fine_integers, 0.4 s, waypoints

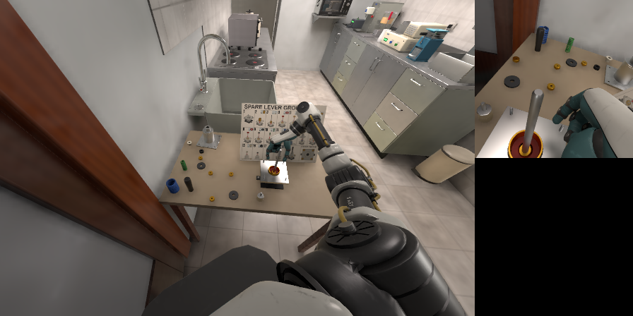R 421 -444 131, -30 23 -93, 61 79 0, 38, tips 15 10 125, 15 84 125, 7 43 74, -10 40 66, -22 40 59. Base. Head -29 46. Camera 84 -44 672, 58 -33 -75, -48 -88 2
42092,-44443,13107,-8971,-26224,-1731,3825,1473,1008,12452,1517,8364,12511,662,4302,7401,-980,4035,6562,-2185,3960,5933,0,0,0,-4989,7995

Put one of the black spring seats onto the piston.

42063,-44447,13101,-8980,-26229,-1724,5948,1473,-710,12452,1514,10150,12536,663,4304,7412,-982,3982,6560,-2086,3862,6001,18,-2,-1,-4983,7996
